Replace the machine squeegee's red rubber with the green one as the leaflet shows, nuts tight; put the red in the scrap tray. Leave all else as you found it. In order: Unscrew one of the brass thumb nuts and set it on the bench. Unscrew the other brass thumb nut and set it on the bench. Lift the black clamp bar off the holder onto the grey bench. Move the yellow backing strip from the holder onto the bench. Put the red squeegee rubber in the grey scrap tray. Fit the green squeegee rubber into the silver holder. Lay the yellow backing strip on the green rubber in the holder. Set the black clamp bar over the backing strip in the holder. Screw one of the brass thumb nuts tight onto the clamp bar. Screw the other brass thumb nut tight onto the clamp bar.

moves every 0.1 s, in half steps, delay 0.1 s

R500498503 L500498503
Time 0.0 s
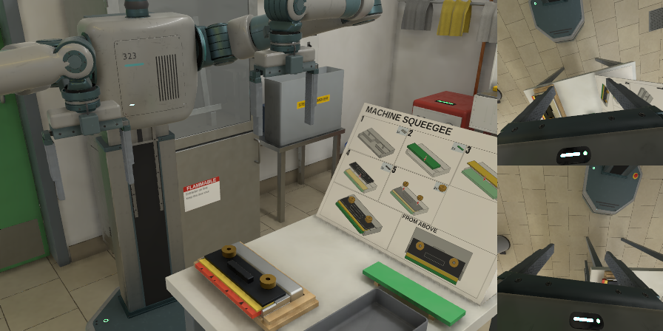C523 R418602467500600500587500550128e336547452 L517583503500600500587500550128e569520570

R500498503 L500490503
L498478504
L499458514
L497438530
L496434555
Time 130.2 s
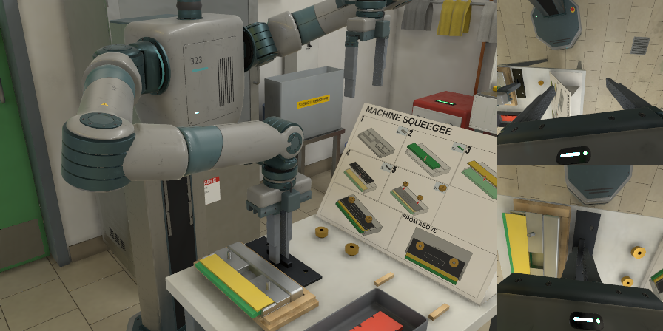C523 R512639457500600500581500559013e442558410 L569570536500600500566500575128e604514612

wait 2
R499482501
R497462500
R490430492
R480410481
R461408457
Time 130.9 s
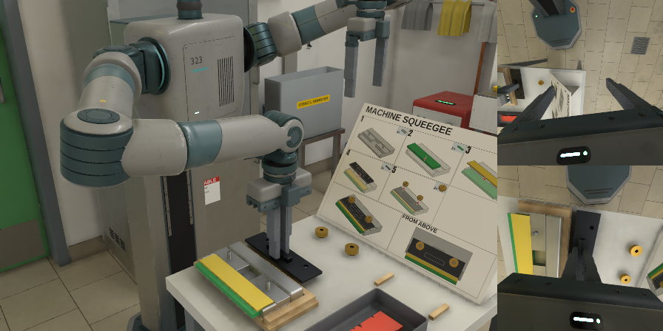C523 R511632456500600500581500558013e440553410 L569570536500600500566500575128e604514612

R441424438e411454491
R426450419500498500500
R419474411
R426490419
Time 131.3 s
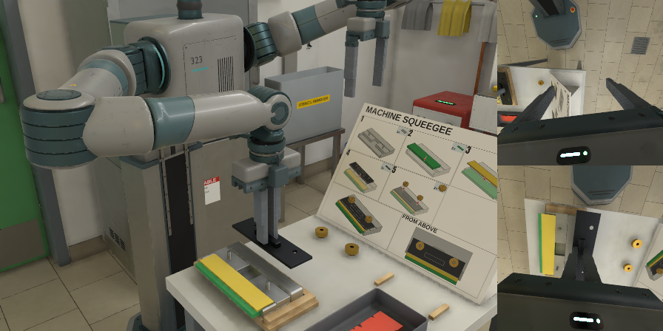C523 R502621446500600500581499559013e423548409 L569570536500600500566500575128e604514612

R437498433
R458508457
R476518476
R489524491
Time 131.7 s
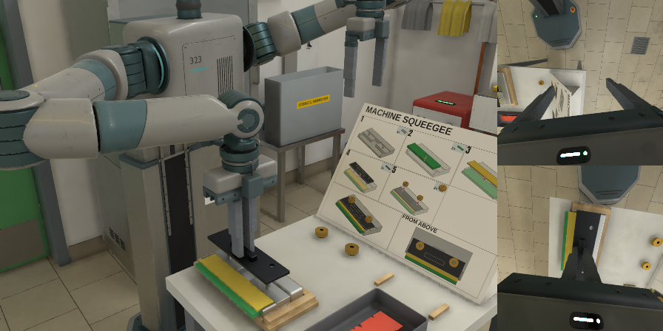C523 R493621435500600500581499559013e411549409 L569570535500600500566500575128e604514612

R497522497
R499514501
hold
hold
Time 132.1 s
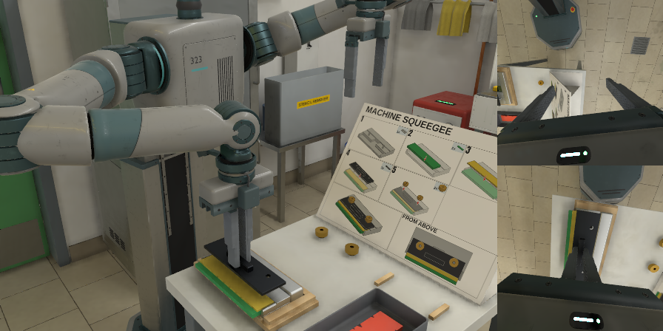C523 R492625434500600500581500559013e411550409 L569570535500600500566500575128e604514612

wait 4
R501496501
hold
hold
R500498503
hold
hold
hold
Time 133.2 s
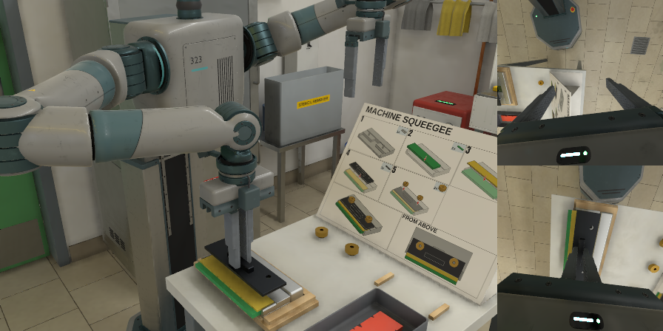C523 R492625434500600500581500559013e411551409 L569570536500600500566500575128e604514612

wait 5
R499502501
R499508501
R497516503
R499520501
R500522503
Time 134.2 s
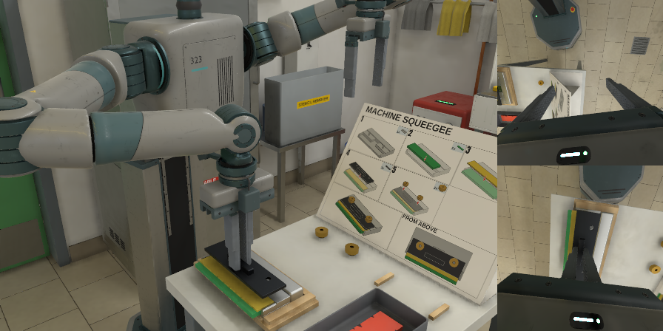C523 R492627434500600500581500559013e411552409 L569570536500600500566500575128e604514612

R500520503
R500512503
hold
R499500501
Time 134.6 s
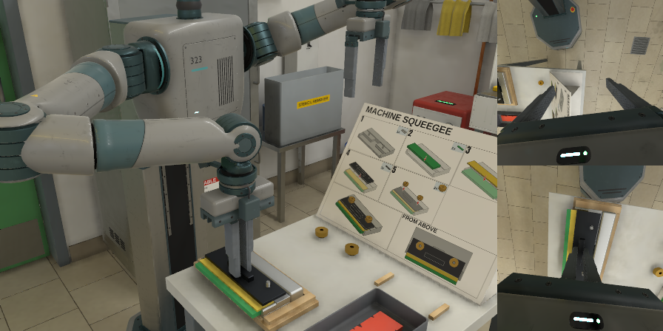C523 R492631434500600500581500559013e411553409 L569570535500600500566500575128e604514612

hold
hold
R499500501500498500510
hold
hold
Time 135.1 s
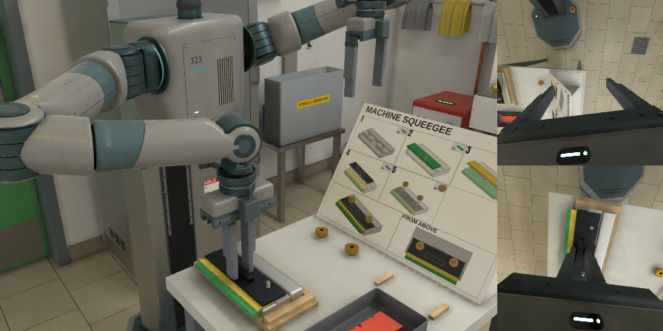C523 R492631434500600500580500560023e411553409 L569570536500600500566500575128e604514612

hold
R500488503
R500474503e504484499
R505462506500500500521e509480498
R515458511500496500500e520478498
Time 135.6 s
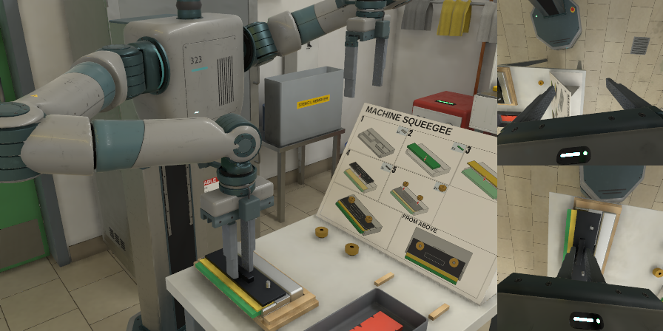C523 R492629434500600500580500560023e411551409 L569570535500600500566500575128e604514612

R540468523500490500500e550482495
R570480536500482500500
R597490550500474500500
R613496559500470500500
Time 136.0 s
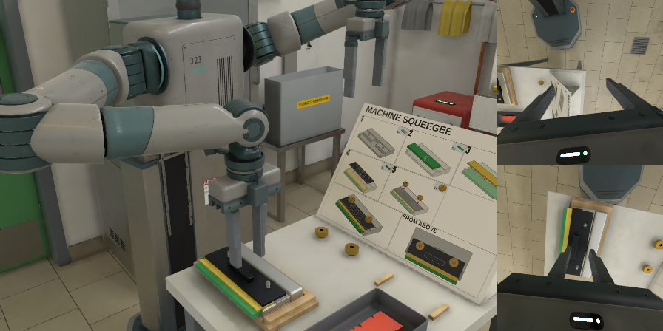C523 R499624438500600501576500565044e423549409 L568570536500600500566500575128e604514612

R620498564500468500500
R621498565499468499500
R620498567499468499500
R621498565499468499500e639500534
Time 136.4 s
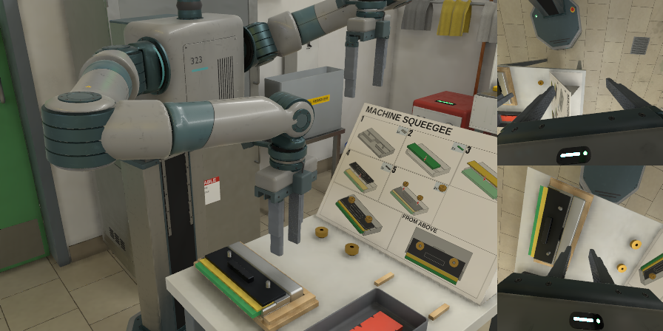C523 R522624449499600500561500579044e446550411 L569570536500600500566500575128e604514612

R621498565499468499500e638496542
R622496563500468497500
R610504559500470497500
R595520551500474497500
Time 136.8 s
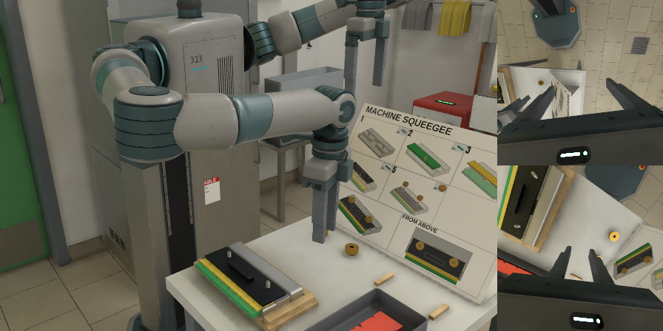C523 R542624459499600500546500589044e468549418 L569570536500600500566500575128e604513612

R569532537500480497500
R541538522
R517532509
hold
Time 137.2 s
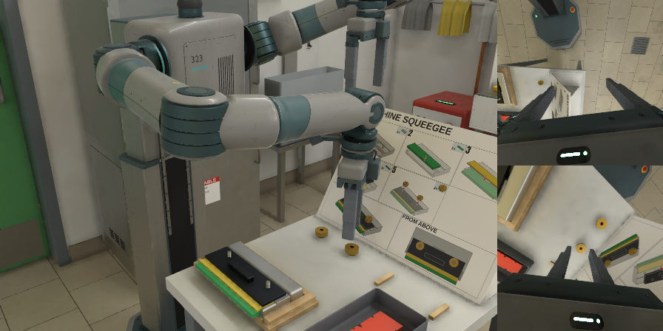C523 R551630464500600500538500592044e477553423 L569570536500600500566500575128e604513612

R499506501500500500500
hold
hold
hold
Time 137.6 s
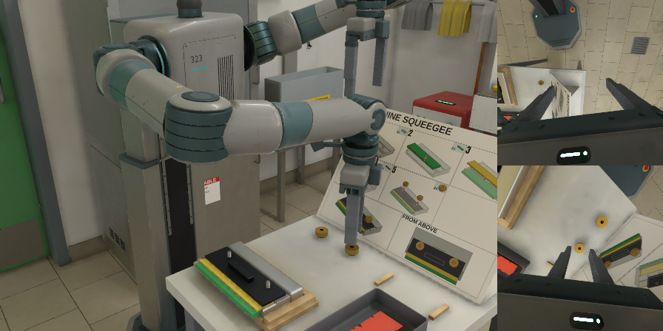C523 R552631464500600500538500593044e478554423 L569570536500600500566500575128e604513612

hold
hold
R496498498
R493498498
hold
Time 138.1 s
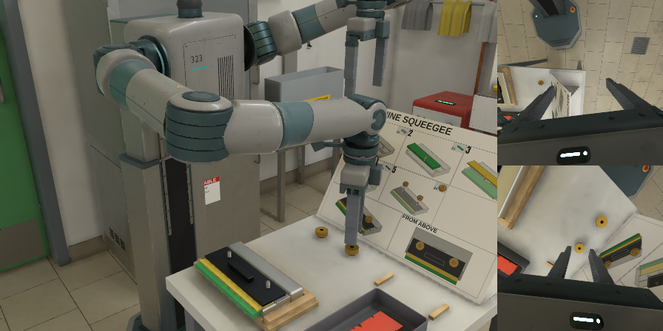C523 R551631464500600500538500592044e477554423 L569570536500600500566500575128e604513612

hold
hold
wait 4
R500510500
R500522500
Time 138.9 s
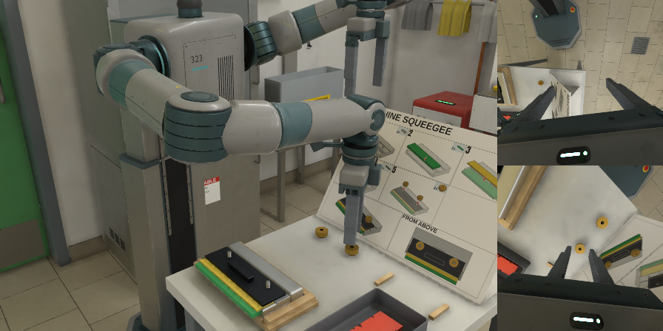C523 R551632464500600500538500592044e477554423 L569570536500600500566500575128e604513612

R500534500
R499538499
R499532499
R497524500
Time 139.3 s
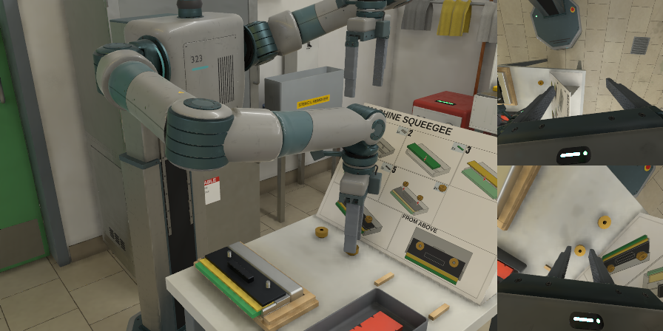C523 R551637464500600500538500593044e477557423 L569570536500600500566500575128e604513612

R497514500
hold
hold
hold
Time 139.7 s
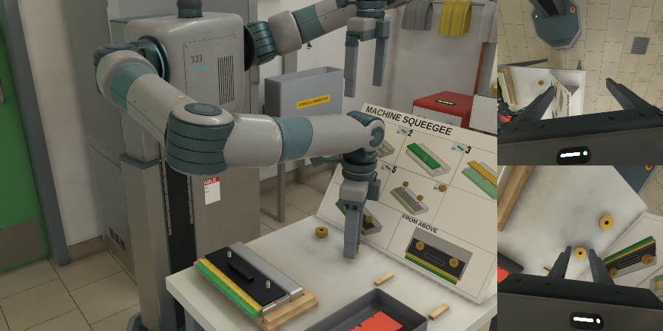C523 R551639464500600500538500592044e477559423 L569570536500600500566500575128e604513612

R499498501499500499460
R499498501499500499460
R499498501500500500461
hold
hold
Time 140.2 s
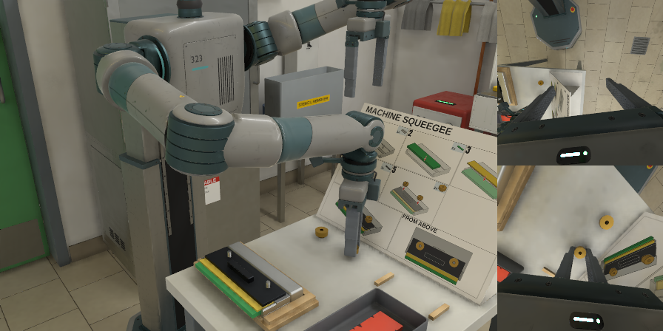C523 R551639464500600500538500592028e478559423 L569570536500600500566500575128e604513612

hold
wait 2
R497480500
R496458498
R488424492499498499500
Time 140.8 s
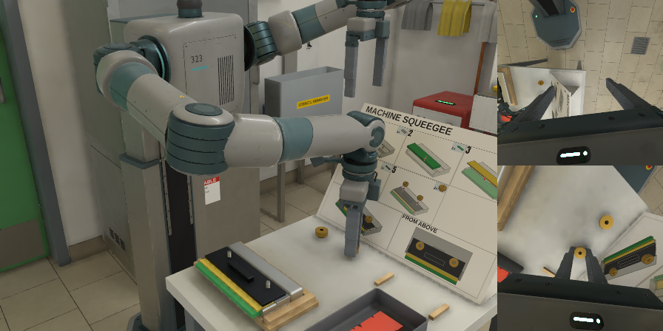C523 R551638464500600500538500592028e477557423 L569570536500600500566500575128e604513612

R474402480500494500500
R452400459500490500500
R431416439500484500500
R410446422500480500500e397468455
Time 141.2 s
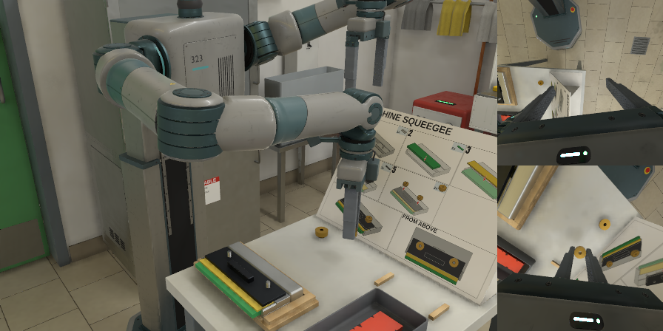C523 R547623460500600500535500594028e470549419 L569570536500600500566500575128e604513612

R398472412501478501500e389480458
R394488407501478501500
R396494406501478501500
R394496407499476501500
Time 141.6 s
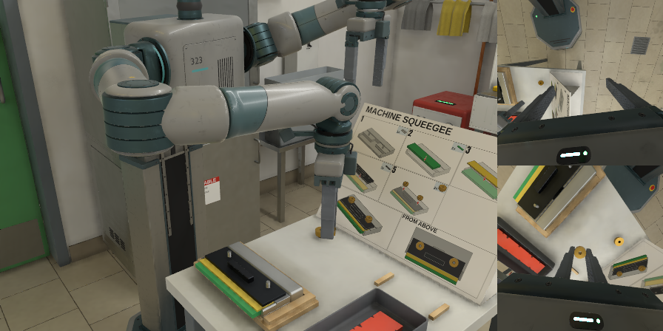C523 R531618445501600500523499597028e450546412 L569570536500600500566500575128e604514612

R395498409499476501500
R402500413499478501500
R413500425500482500500e403504491
R436504445500486500500e428502495
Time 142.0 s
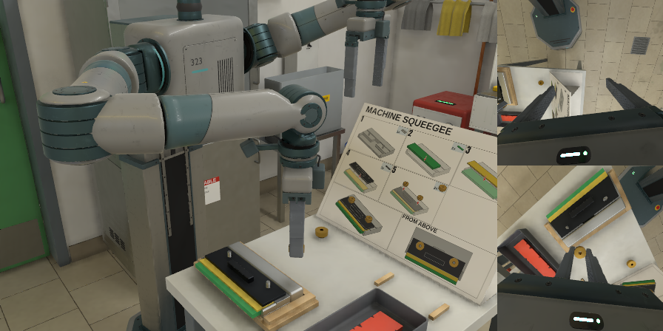C523 R515618430500600500510500600028e430548409 L569570536500600500566500575128e604514612

R458508465
R480510483499496501500
hold
hold
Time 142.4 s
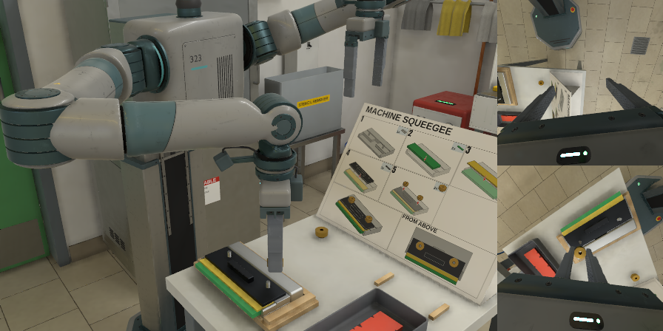C523 R508620424500600500505500600028e424548409 L569570536500600500566500575128e604513612

hold
hold
hold
hold
R500496503
